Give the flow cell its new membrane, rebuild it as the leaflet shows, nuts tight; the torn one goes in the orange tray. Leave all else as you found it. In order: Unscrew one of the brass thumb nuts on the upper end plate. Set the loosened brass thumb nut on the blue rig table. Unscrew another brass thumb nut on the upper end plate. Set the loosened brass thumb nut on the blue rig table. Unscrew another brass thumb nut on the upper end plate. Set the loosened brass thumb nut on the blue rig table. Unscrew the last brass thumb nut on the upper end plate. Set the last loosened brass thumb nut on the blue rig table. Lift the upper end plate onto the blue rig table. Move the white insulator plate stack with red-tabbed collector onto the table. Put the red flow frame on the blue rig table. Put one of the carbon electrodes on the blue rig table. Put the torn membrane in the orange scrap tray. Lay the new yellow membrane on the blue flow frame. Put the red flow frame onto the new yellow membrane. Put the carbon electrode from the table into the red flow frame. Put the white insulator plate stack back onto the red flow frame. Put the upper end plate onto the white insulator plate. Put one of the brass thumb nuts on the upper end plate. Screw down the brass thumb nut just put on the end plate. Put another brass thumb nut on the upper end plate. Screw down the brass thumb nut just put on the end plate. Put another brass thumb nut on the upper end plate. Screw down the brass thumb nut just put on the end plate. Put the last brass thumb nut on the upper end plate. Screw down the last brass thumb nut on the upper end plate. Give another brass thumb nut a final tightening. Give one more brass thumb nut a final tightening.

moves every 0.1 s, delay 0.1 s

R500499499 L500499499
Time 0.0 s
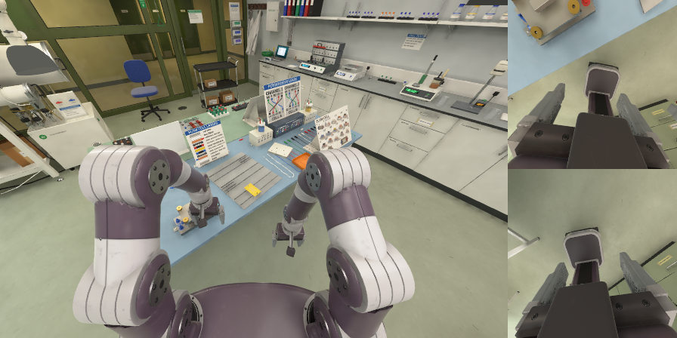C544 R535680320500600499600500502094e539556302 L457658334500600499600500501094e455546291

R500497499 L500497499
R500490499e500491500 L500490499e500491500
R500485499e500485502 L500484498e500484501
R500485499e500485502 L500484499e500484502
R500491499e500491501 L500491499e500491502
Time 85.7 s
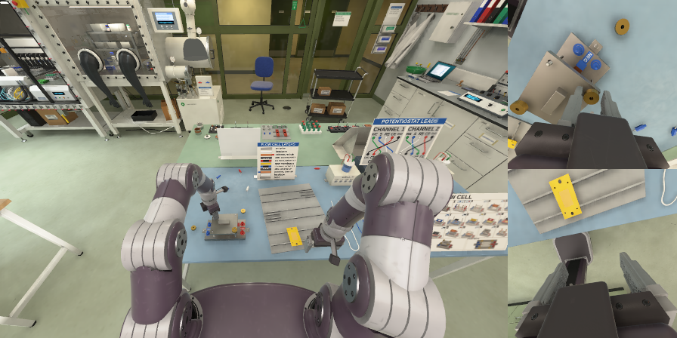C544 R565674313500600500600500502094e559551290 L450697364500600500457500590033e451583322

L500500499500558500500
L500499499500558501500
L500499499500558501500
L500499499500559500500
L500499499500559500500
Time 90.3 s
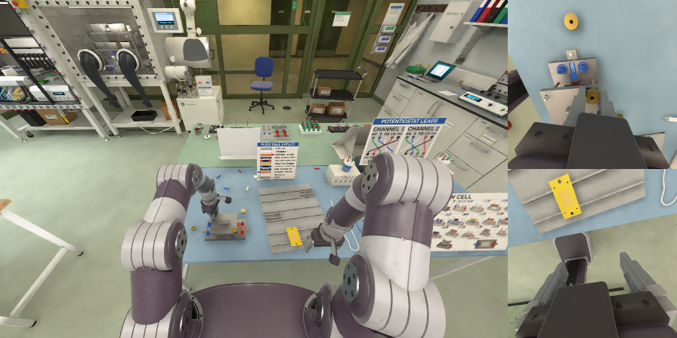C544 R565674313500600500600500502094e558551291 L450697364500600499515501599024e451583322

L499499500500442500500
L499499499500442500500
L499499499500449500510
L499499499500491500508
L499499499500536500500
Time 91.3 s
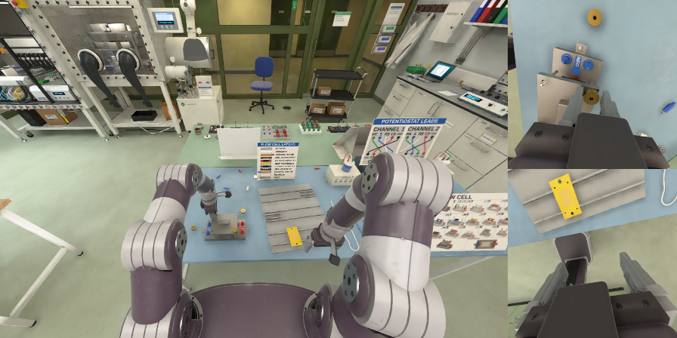C544 R565674313500600500600500502094e559551290 L450697364500600499501501600032e451583322

L500499498500558500500
L500499499500558500500
L500499499500558500500
L500499499500557500500
L499499499500558500500
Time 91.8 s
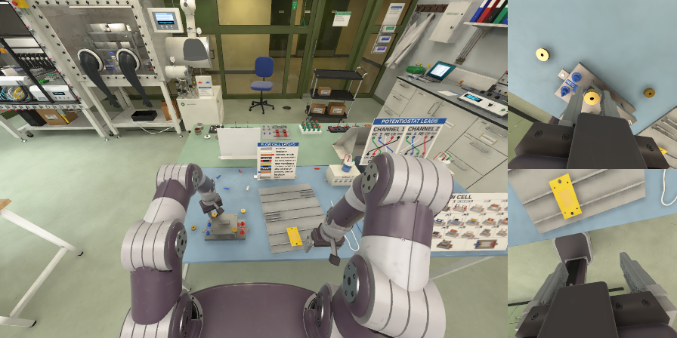C544 R565674313500600500600500502094e559551291 L451697364500600499590500543032e451583322

L499499499500559501500
L500500499501558501500
L500500499500558500500
L500499499500558500500
L500499499500558500500
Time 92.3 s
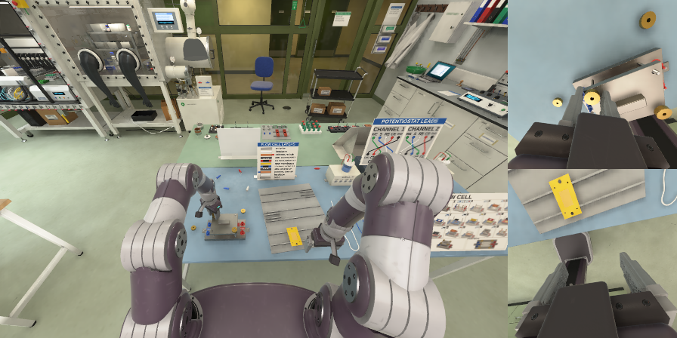C544 R565674313500600500600500502094e558551291 L450697364500600500578500437032e451583322

L500499499500558501500
L500499499500558501500
L500499499500558500500
L500499499500558500500
L499499499501559500500
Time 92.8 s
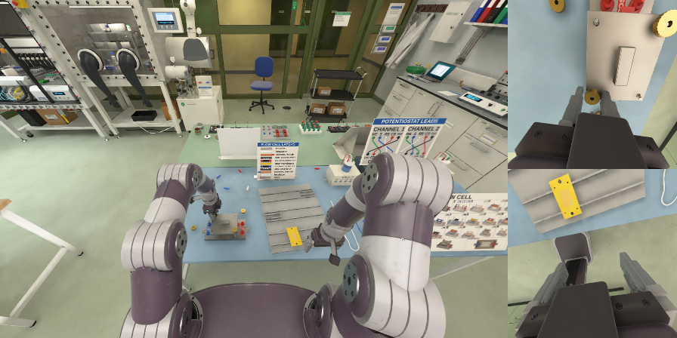C544 R565674313500600500600500502094e558551291 L451697364500600500478500403032e451583322

L499499499501558500500
L500499499500553500500
L500499499500533500500
hold
hold
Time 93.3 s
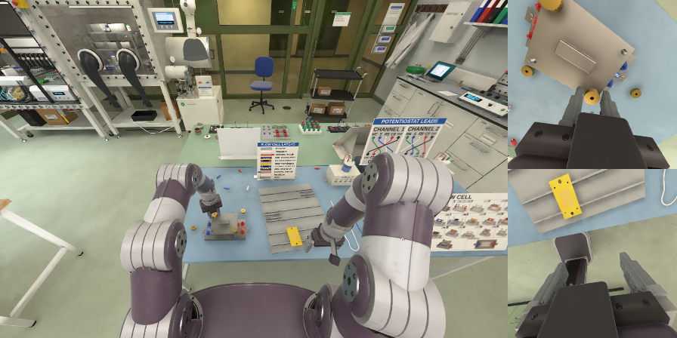C544 R565674313500600500600500502094e559551291 L450697364500600500407500463032e451583322

hold
L500499499500475500488
L500499499500450500500
L500499499500443500500
L500499499500442500500
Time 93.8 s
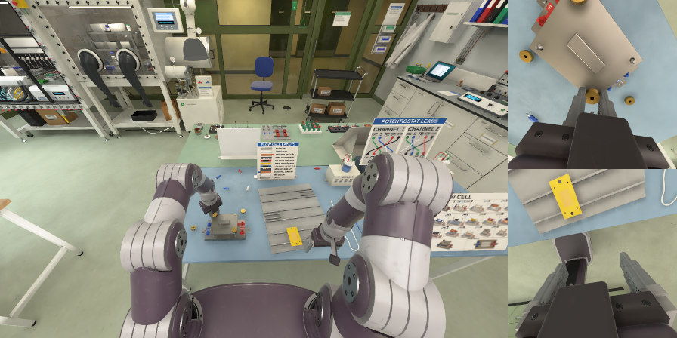C544 R565674313500600500600500502094e559551290 L450697364500600500427500432025e451583322

L500499499500441500500
L500499499500441499495
L500499500500442499500
L500499500500442500500
L500499500500441500500
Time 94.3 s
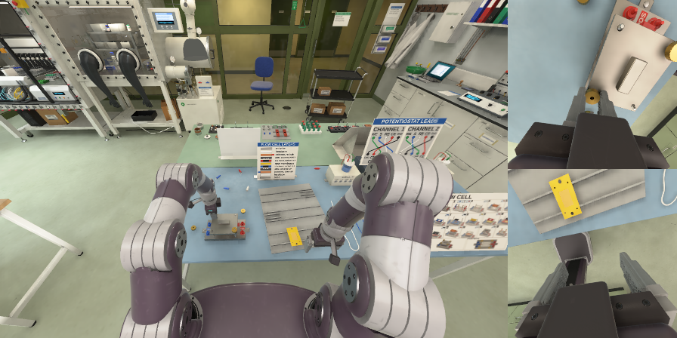C544 R565674313500600500600500502094e559551291 L450696364500600500529500404025e451583322

L500499500500442499500
L500499500501442499500
L500499500501442500500
L500499500500441500500
L500499500500442499500
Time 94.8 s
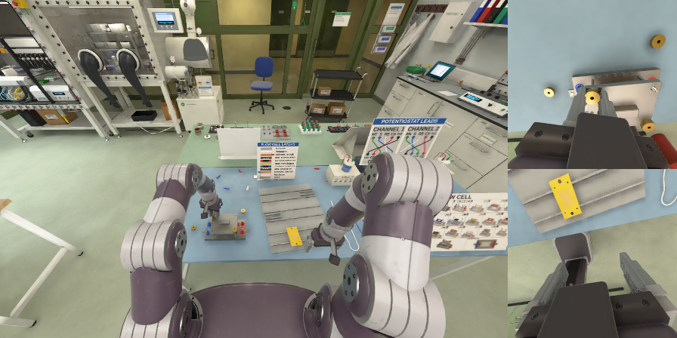C544 R565674313500600500600500502094e559551291 L450696364500600500599500485025e451583322

L500499500501442499500
L500499500501442500500
L500499500501442500500
L499499500501442499500
L499499500501442499500
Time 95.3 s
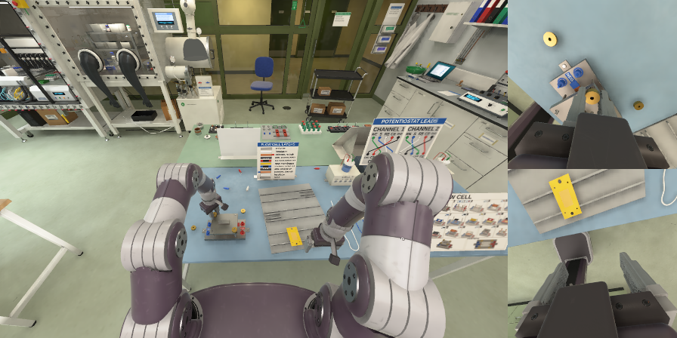C544 R565674313500600500600500502094e559551291 L451696364500600499557501582025e451583322

L499499500500442500500
L499499500500441500500
L499499500501442500500
L499499500501441500500
L499499499501450500510
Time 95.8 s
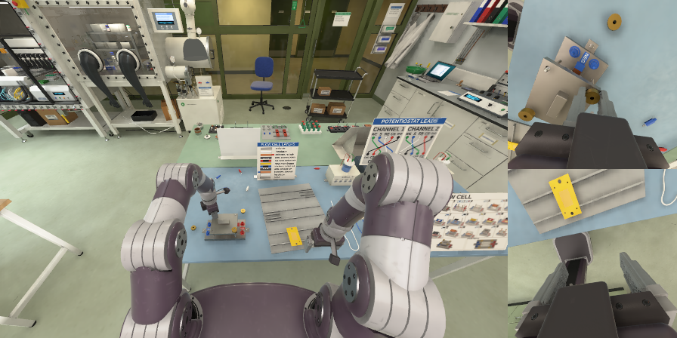C544 R565674313500600500600500502094e558551291 L450696364500600499451501587025e451583322

L499499499501491500508
L500500499500536500500
L500500499500555500500
L500499499500558500500
L500499499500559501500
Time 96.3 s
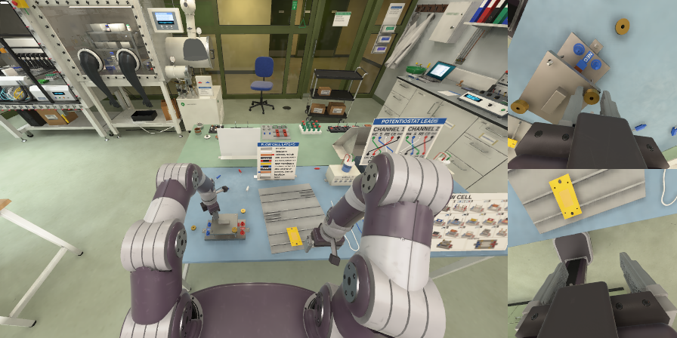C544 R565674313500600500600500502094e559551290 L451697364500600500457500590033e451583322

L500499499500559500500
L500499499500558500500
L500499499500558500500
L500499498500558500500
L499499499500558500500
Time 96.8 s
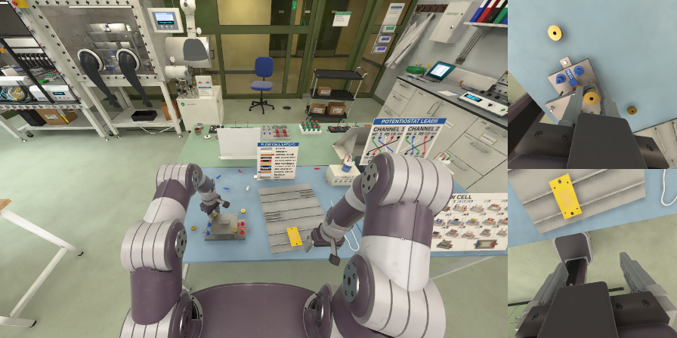C544 R565674313500600500600500502094e559551290 L451696364500600500563500577033e451583322

L499499499500558501500
L500499499500557501500
L500500499500559500500
L500500499500558500500
L500499499500558500500
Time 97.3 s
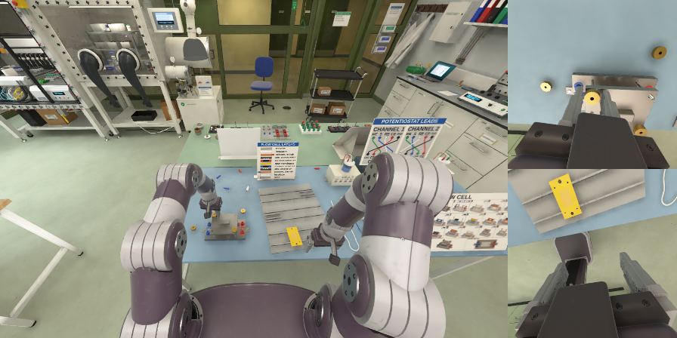C544 R565674313500600500600500502094e558551291 L450696364500600500597500477033e451583322

L500499499500558501500
L500499499500558501500
L500499499500558500500
L500499499500559500500
L499499499500558500500
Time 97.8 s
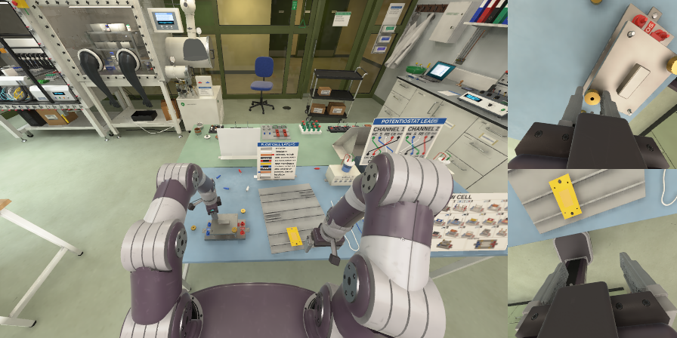C544 R565674313500600500600500502094e558551291 L451696364500600500522500402033e451583322

L500499499500558500500
L500499499501558500500
L500499499501558500500
L499499499500555501500
L500499499500533501500
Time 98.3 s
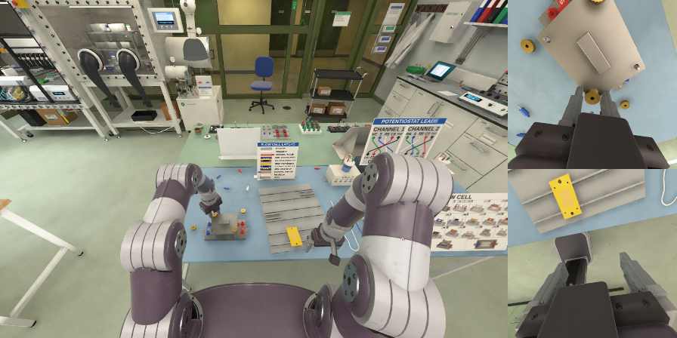C544 R565674313500600500600500502094e559551290 L451696364500600500422500438033e451583322

L500499499500511500500
hold
hold
L500500499501475500488
L500500499501450500500
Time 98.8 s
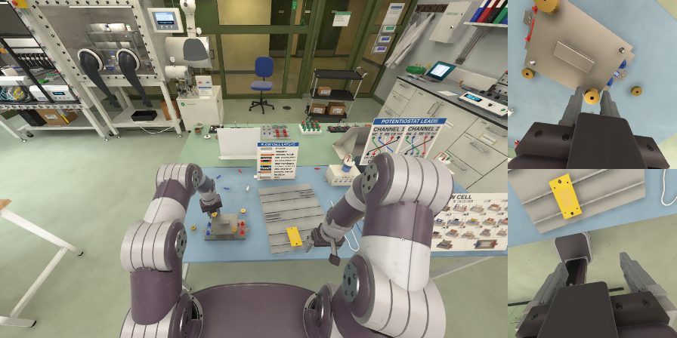C544 R565674313500600500600500502094e559551290 L450696364500600500407500464033e451583322

L500499499500442499500
L500499499500442499500
L500499499500442499495
L500499499500442500500
L500499499500441500500
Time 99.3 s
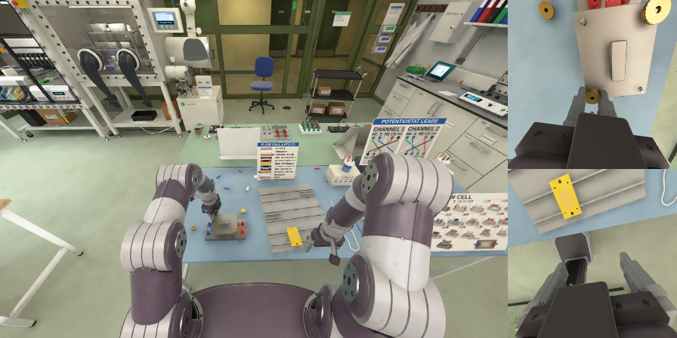C544 R565674313500600500600500502094e559551291 L450696364500600500484500401025e451583322

L500499500500442499500
L500499500501442499500
L500499500501441500500
L500499500500441500500
L500499500500442500500
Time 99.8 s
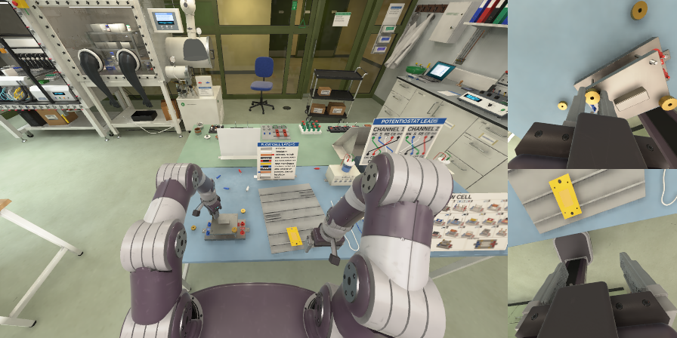C544 R565674313500600500600500502094e559551291 L450696364500600500582500443025e451583322

L500499500501442499500
L500499500501442499500
L500499500500441500500
L500499500500442500500
L499499500501442500500
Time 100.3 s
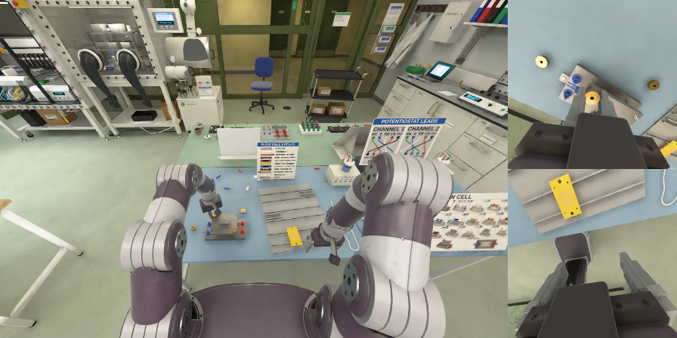C544 R565674313500600500600500502094e558551291 L451696364500600499587501550025e451583322

L499499500501441500500
L499499500501442499500
L499499500501443499500
L499499500501442500500
L499499500501442500500
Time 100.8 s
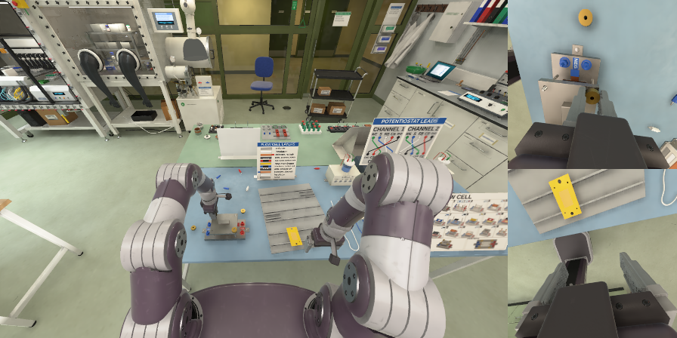C544 R565674313500600500600500502094e558551291 L451696364501600499493501600025e451583322

L499499499500442500500
L499499499500450500510
L499499499501492500508
L500500499500536500500
L500499499500555501500
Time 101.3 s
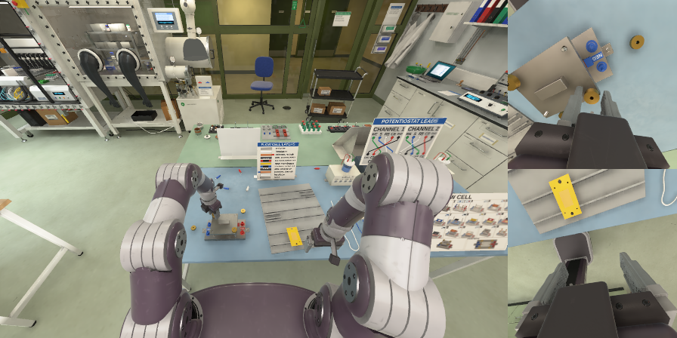C544 R565674313500600500600500502094e559551290 L450696364501600500424500566033e451583322

L500499499500559501500
L500499499500558500500
L500499499500558500500
L500499499500558500500
L500500499500559500500
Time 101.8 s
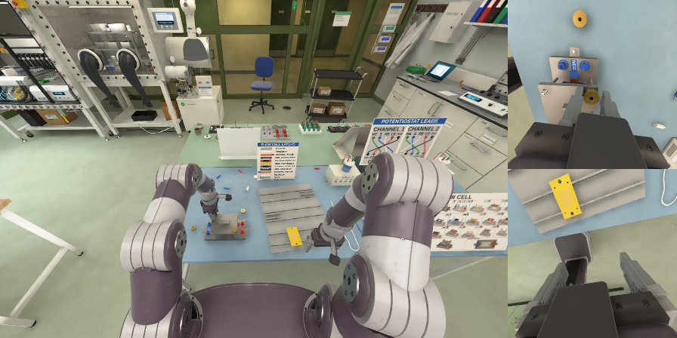C544 R565674313500600500600500502094e558551291 L450696364500600500523500597033e451583322

L499499499500558500500
L499499499500558501500
L500499499500559501500
L500499499500559500500
L500499499500558500500
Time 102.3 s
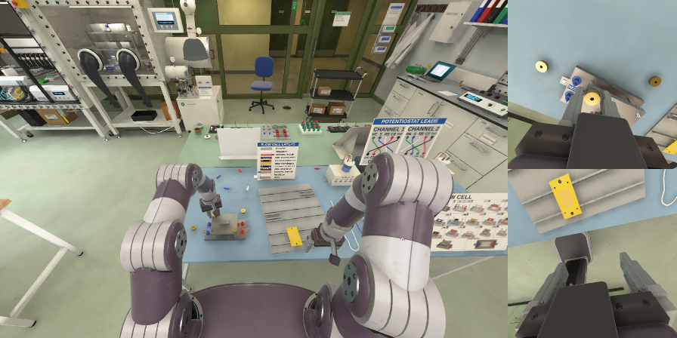C544 R565674313500600500600500502094e559551291 L450696364500600500598500521033e451583322

L500500499500557501500
L500500499500558501500
L500499499500558500500
L500499499500559500500
L500499499500558501500
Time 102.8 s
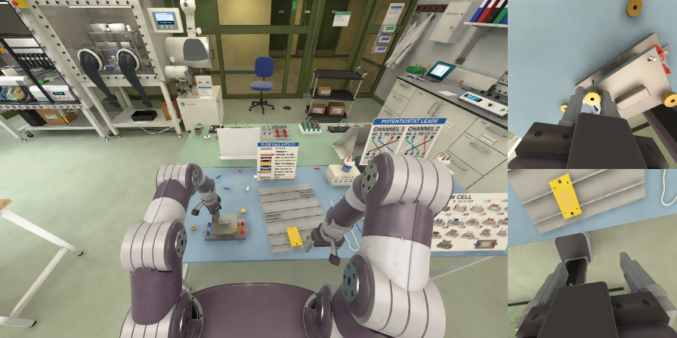C544 R565674313500600500600500502094e558551290 L450696364500600500562500422033e451583322

L500499499500558501500
L500499499500558500500
L499499499500559500500
L499499499500557500500
L500499499500558500500
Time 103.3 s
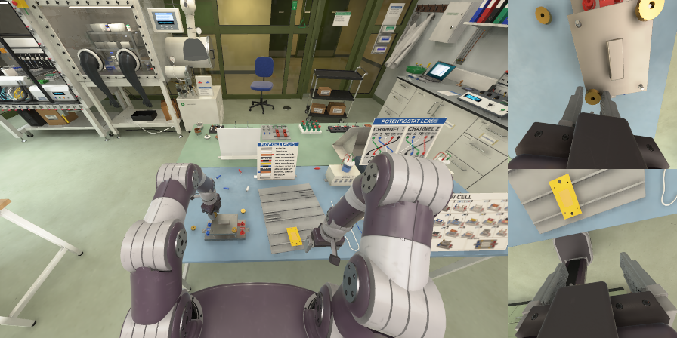C544 R565674313500600500600500502094e558551291 L450696364500600500456500410033e451583322

L500499499501554500500
L500499499501533500500
L500499498500512500500
hold
hold
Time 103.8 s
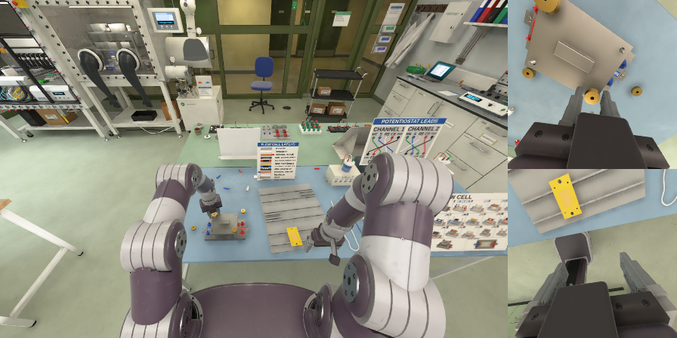C544 R565674313500600500600500502094e559551291 L451696364500600500407500464033e451583322

L500499500500475500487
L499499500500451500500
L499499499500443500500
L500499499501443500500
L500499499501443500500
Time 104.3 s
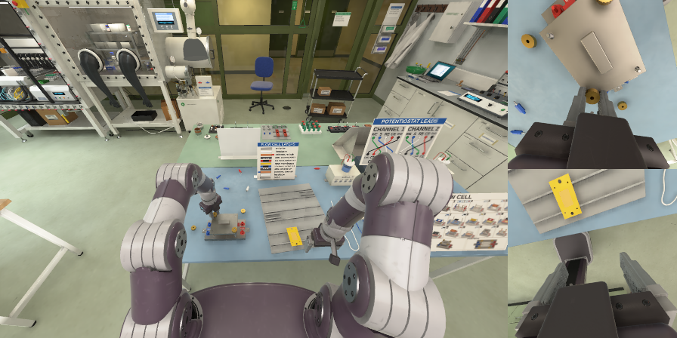C544 R565674313500600500600500502094e558551291 L450696364500600500443500418024e451583322

L500499499500443500494
L500499500500443499500
L500499500500443499500
L500499500500442500500
L500499500500443500500
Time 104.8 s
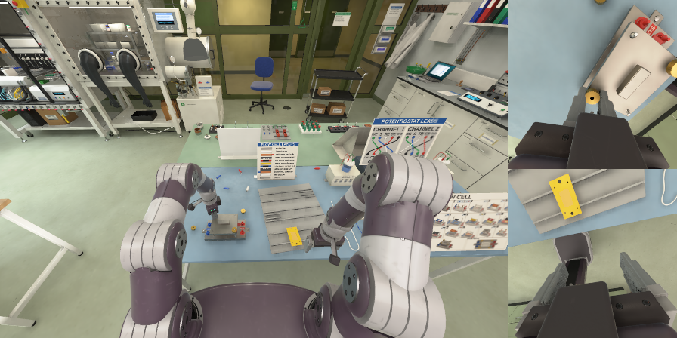C544 R565674313500600500600500502094e558551291 L450696364500600500547500412024e451583322

L500499500501442499500
L500498500501443499500
L500498500500443499500
L500498500500443500500
L500498500501443500500
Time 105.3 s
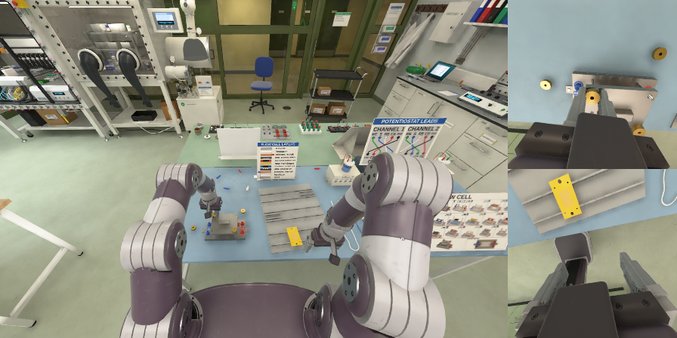C544 R565674313500600500600500502094e558551291 L450696364500600499600500502024e451583322

L500498500501442499500
L499498500501444499500
L499498500501443500500
L499498500501443500500
L499498500501443500500
